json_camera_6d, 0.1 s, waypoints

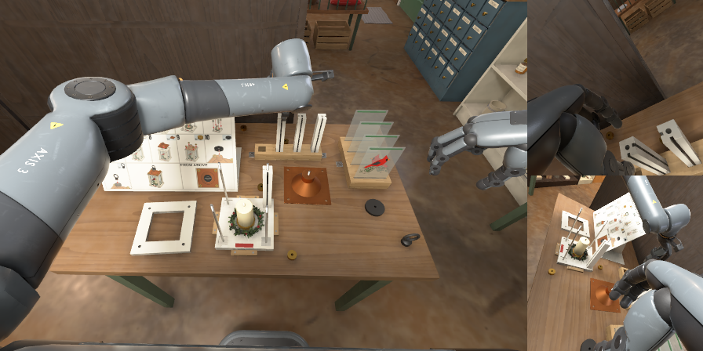R 336 -3 417, -1 61 80, -86 -41 31, 56, tips 17 10 123, 27 83 125, 6 83 125, -13 40 67. L 51 -193 708, 0 61 79, 20 78 -60, 28, tips 17 -16 123, 26 -77 125, 6 -43 75, -13 -40 66. Base. Head 1 53. Camera 1497, 0 -60 -80
{"right": {"position": [0.336, -0.003, 0.417], "rotation": [-0.517, 0.679, -0.521, -0.856, -0.415, 0.309], "gripper": 0.056, "thumb": [0.017, 0.010, 0.123], "index": [0.027, 0.083, 0.125], "middle": [0.006, 0.083, 0.125], "ring": [-0.013, 0.040, 0.067]}, "left": {"position": [0.051, -0.193, 0.708], "rotation": [0.980, -0.162, 0.119, 0.201, 0.778, -0.596], "gripper": 0.028, "thumb": [0.017, -0.016, 0.123], "index": [0.026, -0.077, 0.125], "middle": [0.006, -0.043, 0.075], "ring": [-0.013, -0.040, 0.066]}, "base": [0.000, 0.000, 0.000], "head": [0.016, 0.921]}

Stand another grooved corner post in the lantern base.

{"right": {"position": [0.335, -0.003, 0.417], "rotation": [-0.524, 0.677, -0.517, -0.852, -0.418, 0.316], "gripper": 0.057, "thumb": [0.017, 0.010, 0.123], "index": [0.027, 0.083, 0.125], "middle": [0.006, 0.083, 0.125], "ring": [-0.013, 0.040, 0.066]}, "left": {"position": [0.051, -0.189, 0.716], "rotation": [0.980, -0.162, 0.120, 0.201, 0.778, -0.595], "gripper": 0.021, "thumb": [0.017, -0.022, 0.123], "index": [0.026, -0.072, 0.125], "middle": [0.006, -0.043, 0.075], "ring": [-0.013, -0.040, 0.067]}, "base": [0.000, 0.000, 0.001], "head": [0.016, 0.921]}
